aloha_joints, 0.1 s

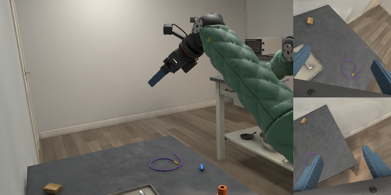R joints -10 61 55 136 -102 93 22, 502 -575 470, 76 7 -64, 4 -100 -5, 71. L joints 67 40 -49 126 64 -73 -137, 713 27 438, 54 -60 -59, -62 -76 21, 110. Torso joints 726. Base. Camera 830 899 572, -7 -97 -23, -99 9 -8
[1.172, 0.703, -0.857, 2.196, 1.114, -1.269, -2.395, 1.00, -0.171, 1.067, 0.961, 2.377, -1.782, 1.625, 0.384, 0.64, 0.726, 0.000, 0.000, 0.000]

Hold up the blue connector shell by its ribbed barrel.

[1.172, 0.702, -0.857, 2.196, 1.114, -1.270, -2.395, 1.00, -0.172, 1.058, 0.887, 2.416, -1.728, 1.575, 0.321, 0.60, 0.726, 0.000, 0.000, 0.000]
